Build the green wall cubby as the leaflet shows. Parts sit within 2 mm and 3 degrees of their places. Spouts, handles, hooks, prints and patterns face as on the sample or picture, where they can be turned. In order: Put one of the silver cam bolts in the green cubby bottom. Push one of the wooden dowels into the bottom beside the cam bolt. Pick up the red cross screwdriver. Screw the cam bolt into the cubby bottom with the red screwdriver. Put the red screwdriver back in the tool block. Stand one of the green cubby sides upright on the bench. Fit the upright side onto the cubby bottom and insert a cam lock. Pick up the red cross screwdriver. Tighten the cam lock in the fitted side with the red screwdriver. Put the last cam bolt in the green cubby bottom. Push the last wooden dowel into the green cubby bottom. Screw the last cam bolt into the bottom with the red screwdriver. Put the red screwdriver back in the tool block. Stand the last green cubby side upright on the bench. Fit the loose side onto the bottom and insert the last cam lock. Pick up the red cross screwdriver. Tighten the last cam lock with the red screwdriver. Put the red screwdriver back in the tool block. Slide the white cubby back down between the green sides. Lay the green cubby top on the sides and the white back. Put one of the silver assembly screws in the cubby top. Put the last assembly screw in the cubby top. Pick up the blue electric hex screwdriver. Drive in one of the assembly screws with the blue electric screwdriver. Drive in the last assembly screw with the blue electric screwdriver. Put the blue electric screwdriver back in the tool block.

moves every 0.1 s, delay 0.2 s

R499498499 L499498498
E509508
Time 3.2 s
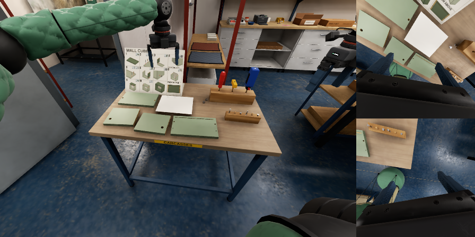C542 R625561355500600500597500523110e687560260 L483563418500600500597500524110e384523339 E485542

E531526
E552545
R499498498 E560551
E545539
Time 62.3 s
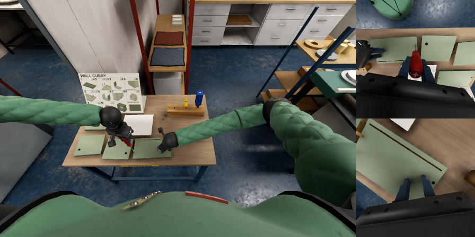C555 R474709343471592526568500574030e607616341 L429667334499600500407499535027e320558305 E500554

L501504499500523499500e505494508
Le503500504
hold
hold
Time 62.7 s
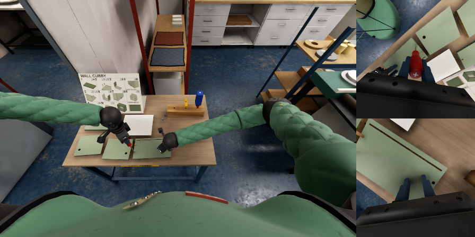C555 R474709343471592526568500574030e607616341 L429668334500600500440500580027e321555307 E500554

L501499499
L501495499500500500500
L501493499
L501491499500497500500
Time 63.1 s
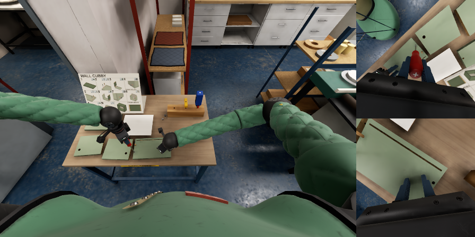C555 R474709343471592526568500574030e607616341 L429667334500600500440500580027e320555307 E500554

L501490499500484500500
L501490498500469500500
L501493498500457500500e497505495
L501496499501448500500e497507495
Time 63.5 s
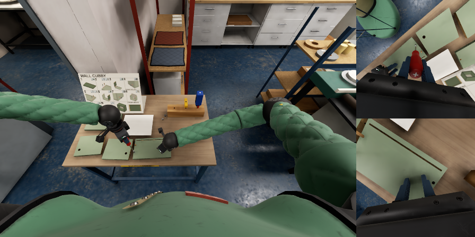C555 R474709343471592526568500574030e607616341 L429664334500600500428500569027e319555304 E500554

L501499499500444500500e500510497
L501499499500444500500
L502499500500444500500
L501499500500443500500e500510497
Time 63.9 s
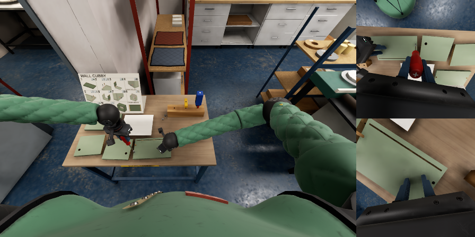C555 R474709343471592526568500574030e607616341 L429663334500600500400500499027e318559301 E500554

L501500499500443500500
L501499499500444500500
L501499499500443500500e499508497
L501499499500443500500
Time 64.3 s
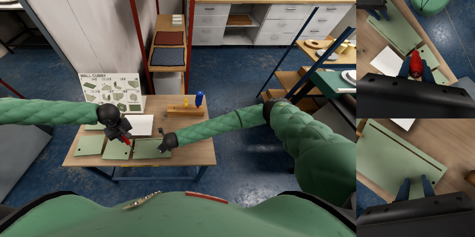C555 R474709343471592526568500574030e607616341 L429663334500600500435500424027e317563299 E500554

L501499499500443500500
L501498500499444500500e500507498
L501499500499444500500
L501499500500443500500
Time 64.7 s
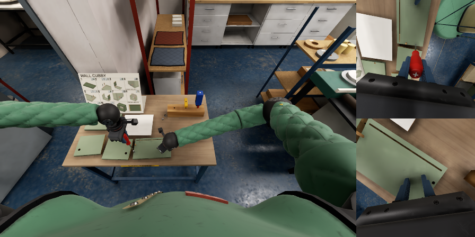C555 R474709343471592526568500574030e607616341 L429663334500600500504500400027e316566297 E500554

L501499499500444500500e500507497
L501499499500444500500
L501499499500444500500
L500499499500443500500e500506497
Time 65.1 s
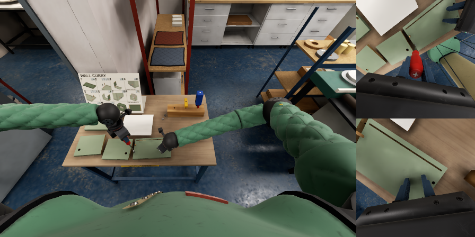C555 R474709343471592526568500574030e607616341 L429663334501600499584499445027e316570295 E500554

L500498499500442500500
L501498499500443500500
L501499499500443500500e501507498
L501499499500445500500
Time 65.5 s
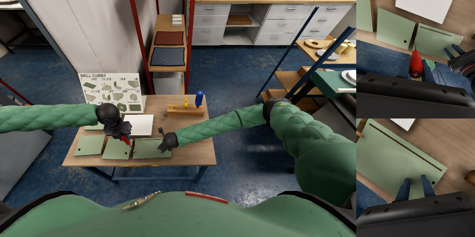C555 R474709343471592526568500574030e607616341 L429662334501600500596499528027e315573292 E500554

L501499499500452500500
L501499499500462500500
L501499499500478500500
hold
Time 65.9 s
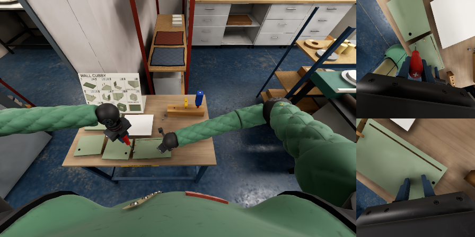C555 R474709343471592526568500574030e607616341 L429663334501600500550500586027e315575291 E500554

hold
L501499499500500500500
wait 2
L501499499500513501500e502497506
L501500499500525501500
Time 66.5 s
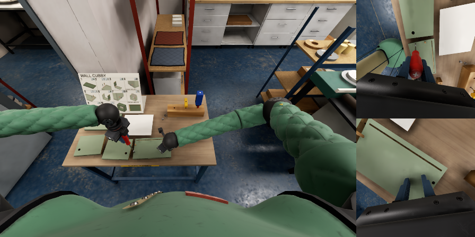C555 R474709343471592526568500574030e607616341 L429663334501600500539500592027e315576290 E500554

L502500499500530500500
L502501499500528500500
L501503499500518500500
L500504499
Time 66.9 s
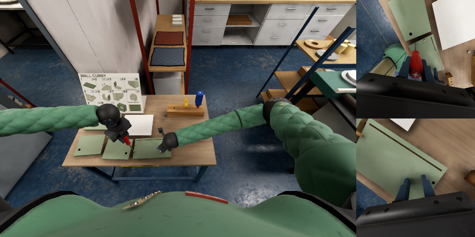C555 R474709343471592526568500574030e607616341 L429663334501600500568500573027e316575292 E500554

L500504499
L501503499
hold
L501500500
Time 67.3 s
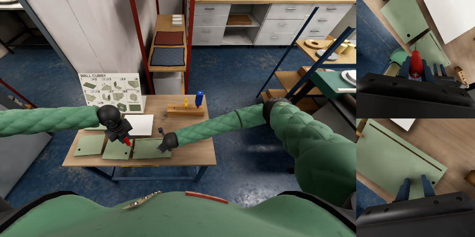C555 R474709343471592526568500574030e607616341 L429666334500600500576500565027e316576292 E500554

L501501500
L501502499
L501501499
L501501499
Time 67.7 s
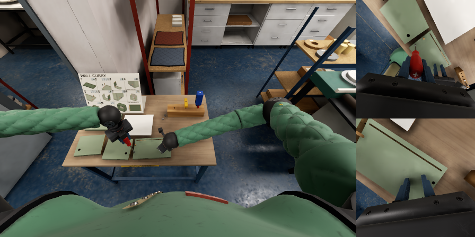C555 R474709343471592526568500574030e607616341 L429667334500600500575500566027e316576292 E500554

L501502499
L501502499500503500500e502498505
L501502499500515500500
L501503499500530500500
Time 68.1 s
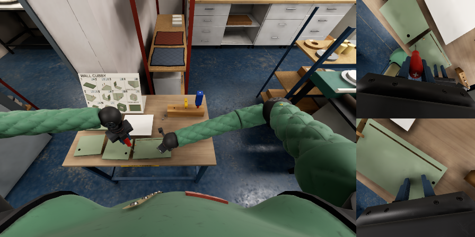C555 R474709343471592526568500574030e607616341 L429667334500600500576500565027e316576293 E500554

L501504499500545500500
L501504500499553500500e501494508
L501504500499558500500e503493510
L501504499500559500500e502493508
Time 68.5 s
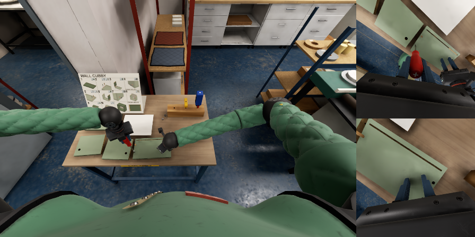C555 R474709343471592526568500574030e607616341 L429667334500600500598500521027e316574295 E500554

L501504499500558499500e502493507
L501504499500558499500e503493508
L501504499500558500500e502494508
L501504499500558500500e503495508
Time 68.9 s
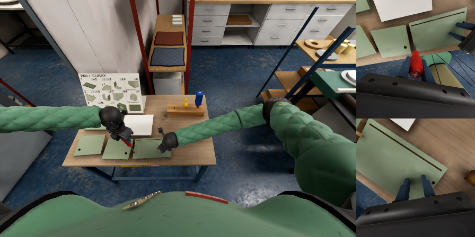C555 R474709343471592526568500574030e607616341 L429668334500600499586500450027e317571297 E500554

L501505499500558499500e504494508
L501505499500558499500e502491508
L501505499501557499500e504493508
L501505499500558499500e502493507
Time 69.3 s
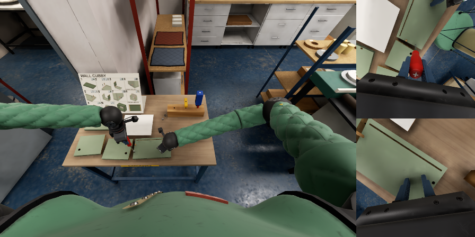C555 R474709343471592526568500574030e607616341 L429668334499600499519499402027e318567300 E500554

L501505499500559499500e504492509
L501505499501558499500e505490510
L501505498501559499500
L501505499500557499500
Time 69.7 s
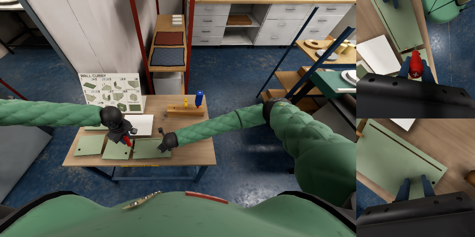C555 R474709343471592526568500574030e607616341 L429668334499600500439499420027e319563303 E500554

L501505499500557500500
L501506499500558499500e506488512
L501506499500558499500
L501506499500556499500
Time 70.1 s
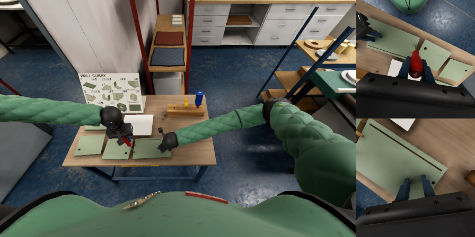C555 R474709343471592526568500574030e607616341 L429668334499600500400499494027e320558306 E500554

L501506498500550499500e501502502
L501506498500539499500e500508499
L501506498500524499500e500504501
L501506499500509499500
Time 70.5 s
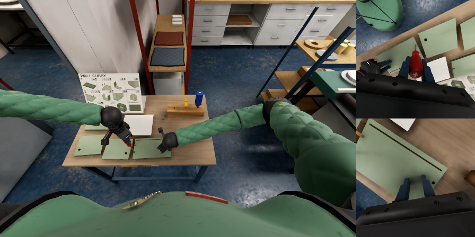C555 R474709343471592526568500574030e607616341 L429668334499600500425499567027e321554309 E500554

hold
hold
L501502498500500499500
L500499498500499499500
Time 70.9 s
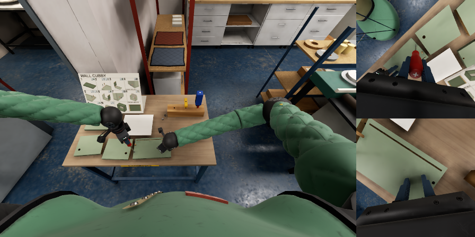C555 R474709343471592526568500574030e607616341 L429668334499600500441500581027e321554309 E500554

L500496498
L501493499500497500500
L502493499500485500500
L502496498500472500500
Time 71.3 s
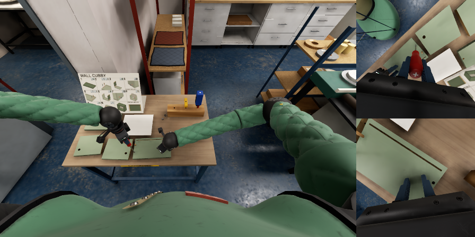C555 R474709343472592526568500574030e607616341 L429667334500600500440500580027e321554307 E500554

L501499498500460500500
L501499499500449501500e499511497
L501499500500445501500
L501499500501445500500e498510495
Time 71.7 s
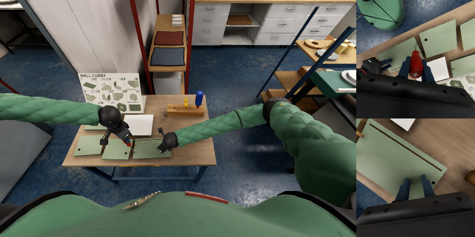C555 R474709343471592526568500574030e607616341 L429666333500600500414500551027e319556305 E500554

L501499499501445500500
L501499499500445500500
L501499499500444500500e500510497
L501499499500445500500
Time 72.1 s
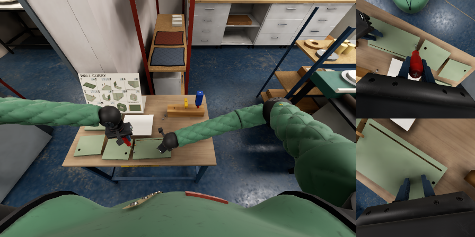C555 R474709343471592526568500574030e607616341 L429666334500600500404500471027e318561302 E500554

L501499500500443500500e500509497
L501500499500445500500
L501499499500444500500
L501499499500444500500e500508497
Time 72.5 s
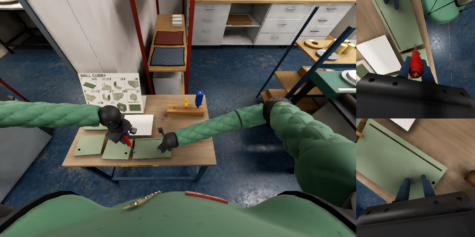C555 R474709343471592526568500574030e607616341 L429666334500600500467500406027e317566299 E500554

L501499500500444500500
L501499500500444500500
L501499499500445500500e500507497
L501499499500444500500
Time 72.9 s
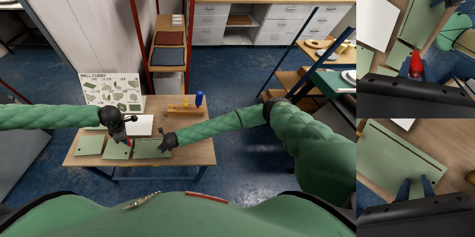C555 R474709343471592526568500574030e607616341 L429666334500600500539500408027e317569297 E500554

L501499500500444500500
L500499499500444500500e501508497
L500498499500444500500
L501499499500446500500
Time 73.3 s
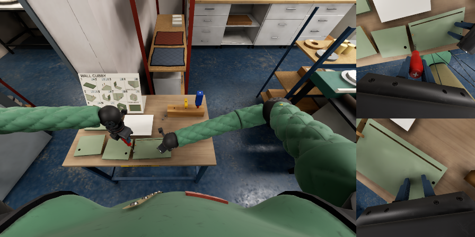C555 R474709343471592526568500574030e607616341 L429666334500600500594500467027e316573295 E500554

L501499499500452500500e501505499
L501499499501462500500
L501499499500478500500
L501500499500492500500
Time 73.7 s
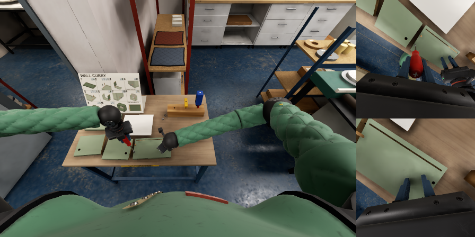C555 R474709343471592526568500574030e607616341 L429666334500600500587500550027e316575292 E500554

L501502500
L501504499
L501505499
L501505499500503500500
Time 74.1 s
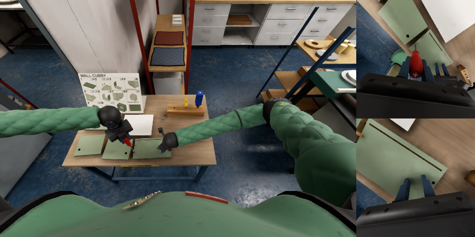C555 R474709343471592526568500574030e607616341 L429667334500600500579500561027e316576292 E500554

L501506500500515500500
L501506500500530500500
L501506500500545500500e502496507
L501506500500554499500e502493508
